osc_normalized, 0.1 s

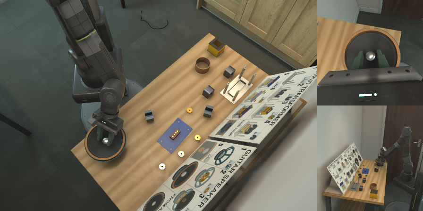R 452 85 86, 47 -31 -83, -55 -83 0, 37. Camera 747 310 996, -42 0 -91, 7 100 -4

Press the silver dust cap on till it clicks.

[-0.004, -0.001, 0.004, 0.061, 0.079, 0.000, 1.00]
